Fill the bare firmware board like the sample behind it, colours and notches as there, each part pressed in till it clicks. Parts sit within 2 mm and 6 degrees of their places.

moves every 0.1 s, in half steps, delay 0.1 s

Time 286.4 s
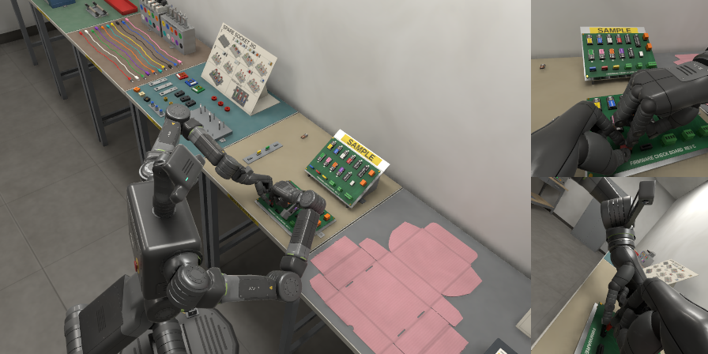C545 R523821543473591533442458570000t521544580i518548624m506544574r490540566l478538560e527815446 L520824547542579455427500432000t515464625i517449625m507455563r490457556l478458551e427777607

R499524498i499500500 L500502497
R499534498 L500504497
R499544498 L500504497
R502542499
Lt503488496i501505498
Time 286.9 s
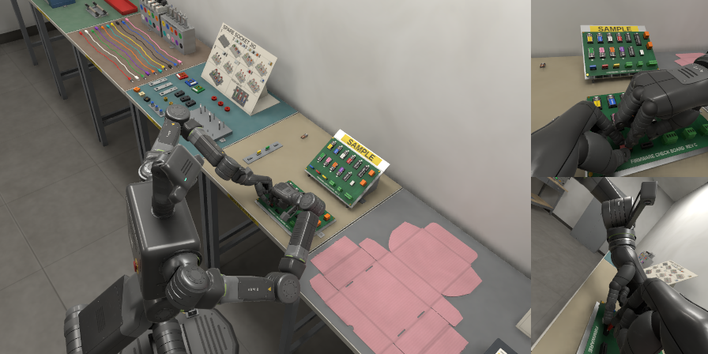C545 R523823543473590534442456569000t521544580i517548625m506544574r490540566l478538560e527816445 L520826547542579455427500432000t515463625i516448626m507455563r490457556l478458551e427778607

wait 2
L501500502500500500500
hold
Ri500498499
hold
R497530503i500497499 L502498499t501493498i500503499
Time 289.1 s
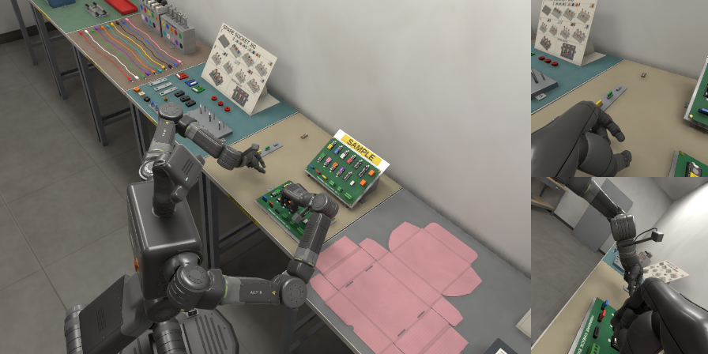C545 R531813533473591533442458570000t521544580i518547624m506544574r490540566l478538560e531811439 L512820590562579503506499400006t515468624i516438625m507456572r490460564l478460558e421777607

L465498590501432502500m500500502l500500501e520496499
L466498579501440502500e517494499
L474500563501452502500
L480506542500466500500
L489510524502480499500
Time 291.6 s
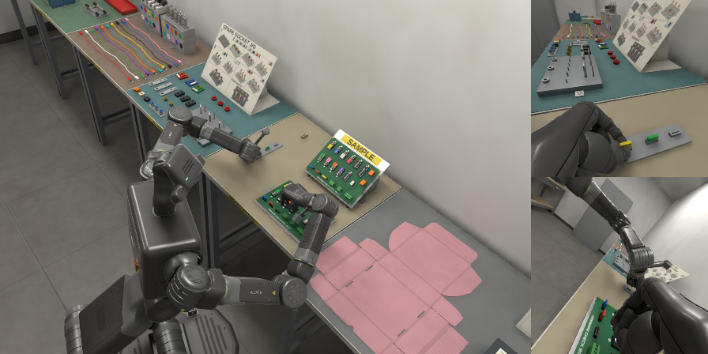C545 R531813533473591533442458570000t521544580i518547624m506544574r490540566l478538560e531811439 L508829622548579539564500423000t515462625i516444626m506456574r490460566l478461559e429780607

Lt501494497i501506497m500500499r500500499l500500499
Lt501489496i501510496m500500497r500500497l501500497
Lt501488496i502511496
Lm500500497r500500497
Lm500500497r500500497l501500498
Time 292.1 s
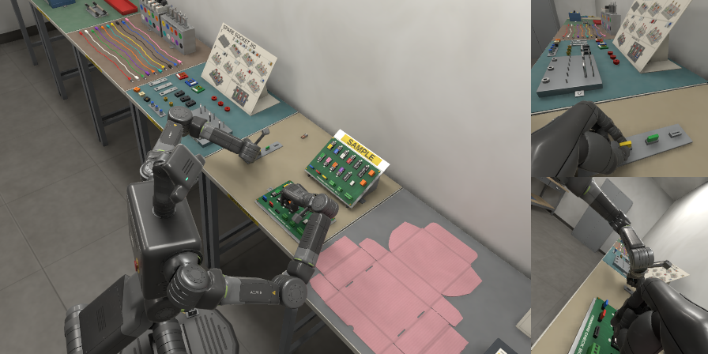C545 R531813533473591533442458570000t521544580i518547624m506544574r490540566l478538560e531811439 L508829622548579539564500423000t515461624i517446625m506456571r490460563l479461557e429780607

Lm500500497l500500498
Lm500500497r500500497l500500498
Lm500500497r500500497l500500498
hold
L500492497t501491497i501510496m500500497r500499498l500499498
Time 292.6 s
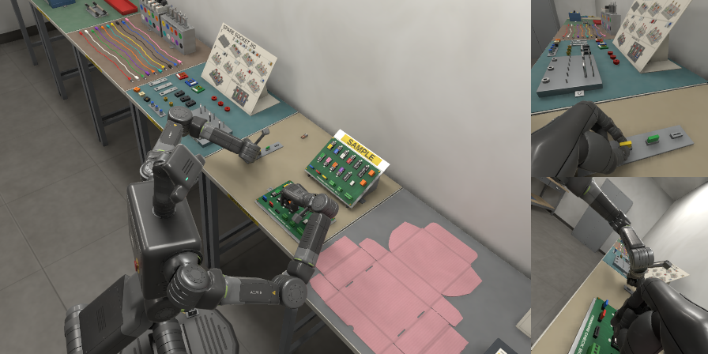C545 R531813533473591533442458570000t521544580i518547624m506544574r490540566l478538560e531811439 L508829622548579539564500423000t515461624i517446625m506456567r490460559l479460554e429780607

L500486497i501509496m500500497
L501472494t501492497r500499498l500499498
L500458487501504502500i501508497m500499498r499499499l500499499e500482500
L503452469501516502500l500499499
L509460441500530500500r499498499
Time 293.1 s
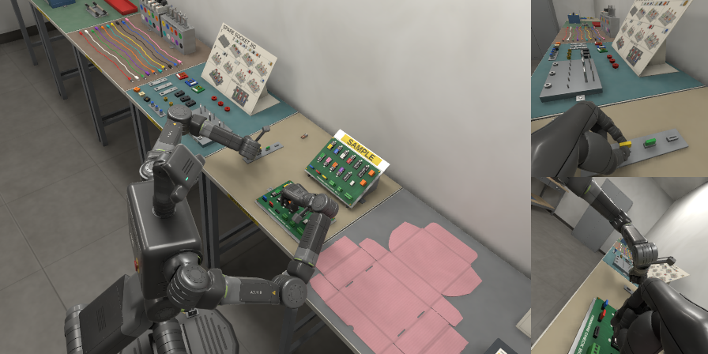C545 R532813533473591533442458570000t521544580i518547624m506544574r490540566l478538560e531811439 L508824620548579538562500422000t515461624i516446625m506456563r490459557l478459551e429778607

L514474416500544500500
L519486402500550500500
L519494397500554500500
L521498398500554500500e500496500
L521498398499554498500e500494500
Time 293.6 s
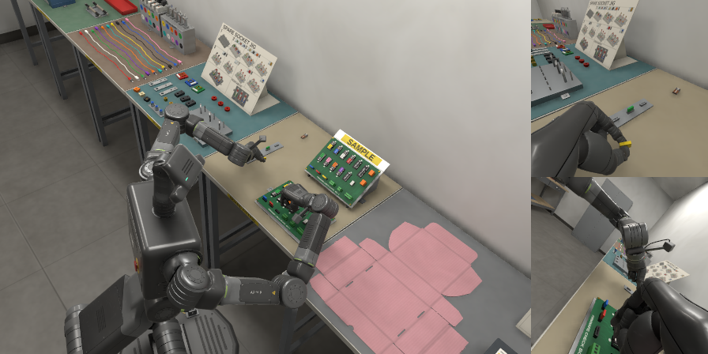C545 R532813533473591533442458570000t521544580i518547624m506544574r490540566l478538560e531811439 L513819598559579516526500403000t515461624i516446625m506455563r490457556l478458551e427777607

L521498398499554498500e504496499
L521498398500554500500e512498498
L522498400500554500500e514500499
L523496399500554500500e517500499
L523496399499554498500e520500496
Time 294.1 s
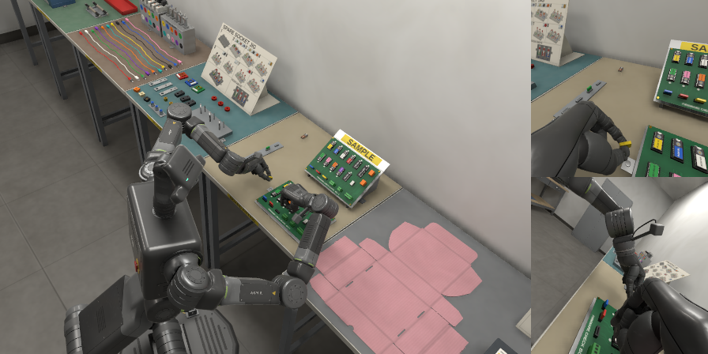C545 R532814533473591533442458570000t521544580i518547624m506544574r490540566l478538560e531812439 L519819571560579487479500402000t515461624i516446625m506455563r490457556l478458551e429776607

L522498400500554500500e525498495
L522498403500552500500e527498496
L522498407500548500500e533500494
L520502420499542498500e529502494
L515506439499532498500
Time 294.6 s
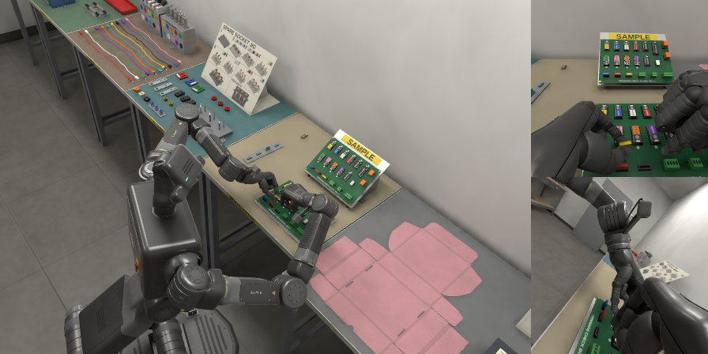C545 R531813533473591533442458570000t521544580i518547624m506544574r490540566l478538560e531811439 L525819546548579462438500421000t515461624i516446625m506455563r490457556l478458551e437775605

L507514461500520500500
L504514479500510500500
hold
hold
hold
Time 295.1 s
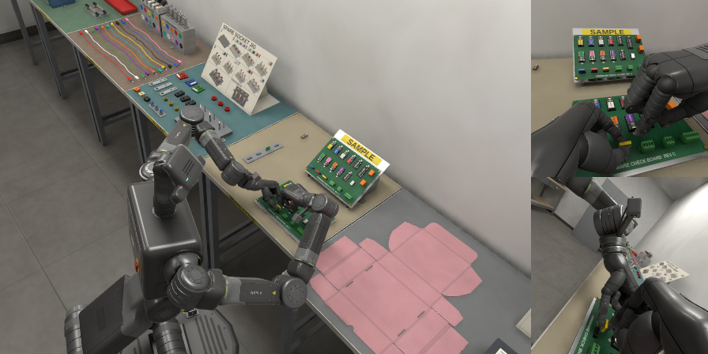C545 R531813533473591533442458570000t521544580i518547624m506544574r490540566l478538560e531811439 L527822539543579456428500430000t515461624i516446625m506455563r490457556l478458551e441777604

R494510505 L496502498
R489522512 L494506499
R487528513 L494508499
R489524509 L499506498
R491520505 L500504497t502493498
R494516502
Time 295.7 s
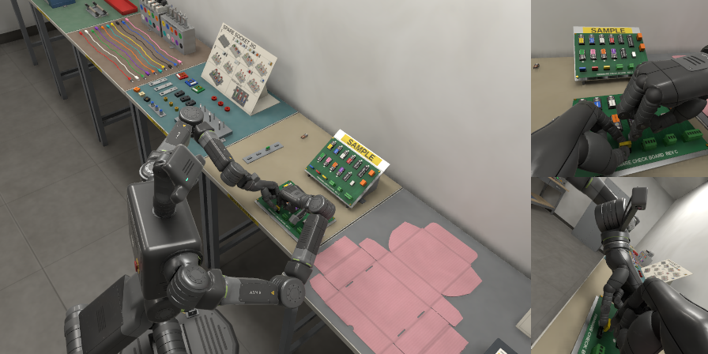C545 R529819536473591533442458570000t521544580i518547624m506544574r490540566l478538560e529814441 L526824539543579456429500430000t515461624i516446625m506455563r490457556l478458551e441778605

R497512500 L499500498
R499512498
R499516498 L497502497
R499524498i499500500 L499502498
R502534499i499500500 L499504498
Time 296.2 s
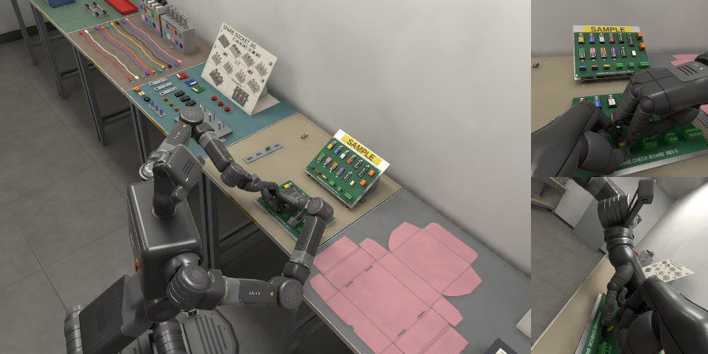C545 R529822536473590533442457569000t521544580i518548625m506544574r490540566l478538560e528816440 L526825539543579456429500430000t515462624i516446625m506455563r490457556l478458551e440778605

R502542499 L500504497
R502540499
Ri500497499 L500500497
Ri500496499
Ri501495498
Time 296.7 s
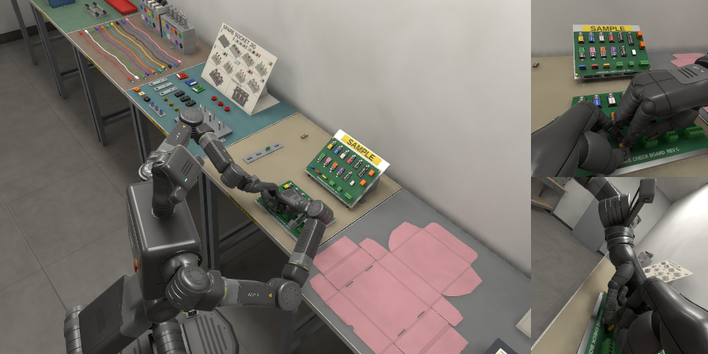C545 R529823536472590535442456569000t521544580i517551625m506544574r490540566l478538560e528817440 L526826539543579457429501430000t515462624i516445625m506455563r490457556l478458551e441779605

hold
R498526501i501495498 Lt501496499i501504499
R499512498e503494497 Lt499500500i500501500
R502500493 L498496501t500501500i500499500
R509486485 L494488505t500502500i500498500
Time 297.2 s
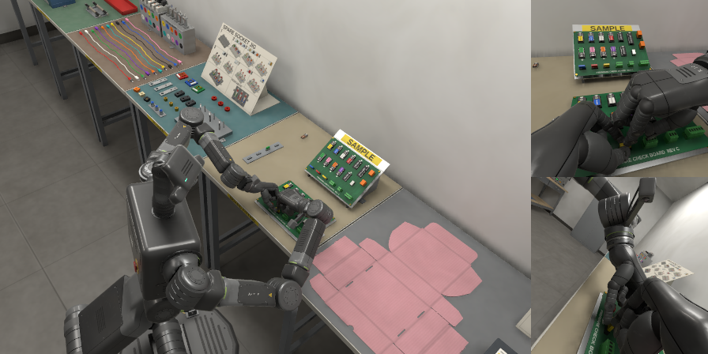C545 R529823536472590534442456569000t521544580i517548624m506544574r490540566l478538560e528817440 L526826539543579457428500430000t516462624i516445626m506455563r490457556l478458551e441779604

R512468483i500497499 L489472509t500502500i500497500
R510450484i500498499 L488452507t500502500i499497500
R512434480i499504501 L483432511t500504500i499495500m500500501
R520418474i500501501 L477414519t500509500i499490500m500499504r500502503l500501501e452456508
R534414462 L464406535t500514500i499485500m500500505r500502507l501502505
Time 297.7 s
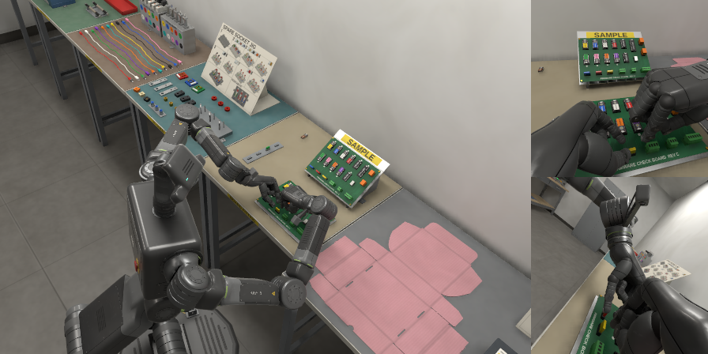C545 R532815533473591533442458570000t521544580i518544623m506544574r490540566l478538560e531812439 L524818541543579456429500430002t515466624i516442625m506455563r490457556l478458551e436775606

R548420448i500502501 L448410547t500518500i500482500m500501508r500501505l500501504
R556436439i499503501 L440426556t500519500i500482500r500500503l501502504
R558444438 L443438557t500519500i500482500m500500502r500500502l501502503
R550458447 L449452549500502500500t500519500i500482500m500500503l501501503
R540470457 L461462537t500518500i500482500r500500502
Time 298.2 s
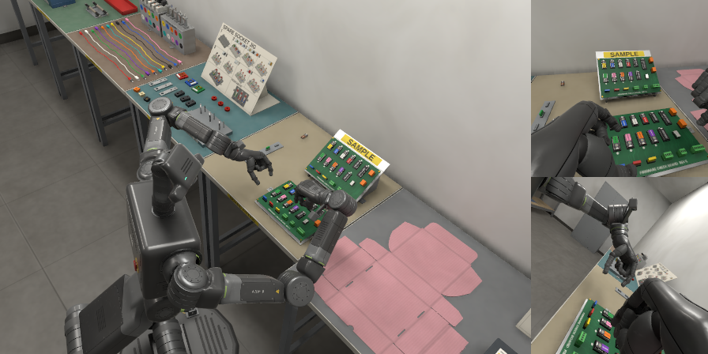C545 R544796521473591533442458570000t521544580i517548624m506544574r490540566l478538560e536800435 L511797554543579456429500430039t515490625i515416626m506456572r490459562l479461556e412770607

R526480471 L473474524t500517498i500484498r500500502
R513490484 L488488510r500500502l500500501
L496496501l500500501
hold
hold
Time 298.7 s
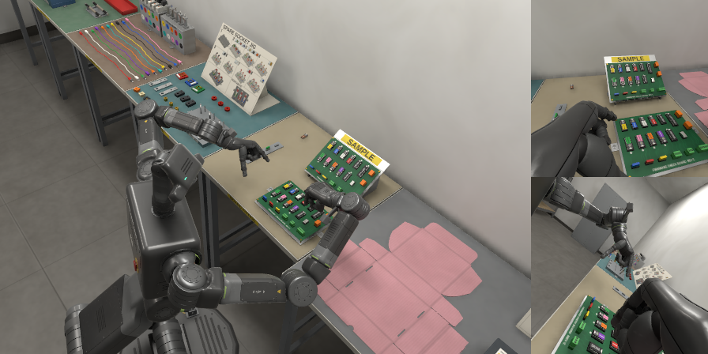C545 R550792515473591533442457570000t521544580i517548625m506544574r490540566l478538560e537796433 L505792559543579456428500431072t515512623i515394624m506456574r490459565l479461559e402772605

hold
hold
hold
hold
hold
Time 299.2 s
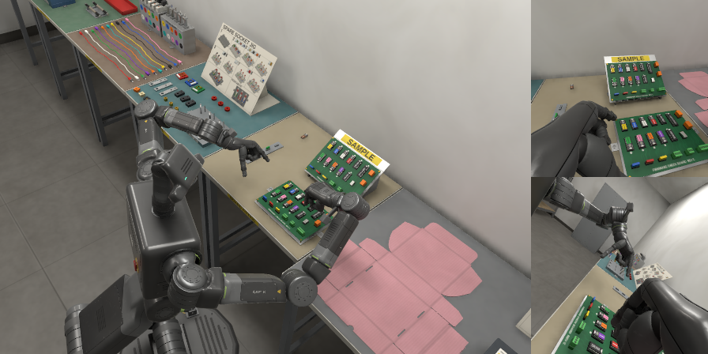C545 R550792515473591533442458570000t521544580i517548625m506544574r490540566l478538560e537796433 L505792559543579456428500430072t515512623i515394624m506456574r490459565l478461559e402772605

R497498497
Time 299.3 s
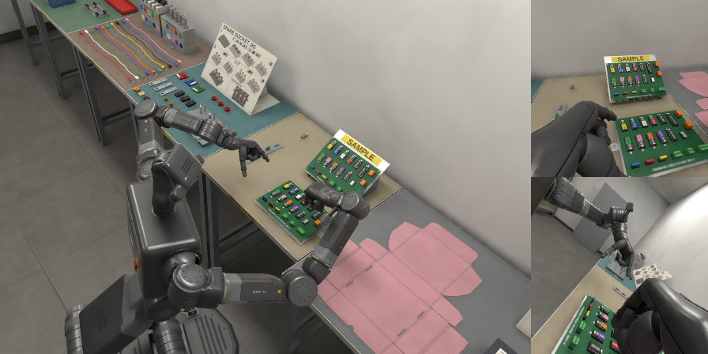C545 R550792515473591533442458570000t521544580i517548625m506544574r490540566l478538560e537796433 L505792559543579456428500430072t515512623i515394624m506456574r490459565l478461559e402772605

done
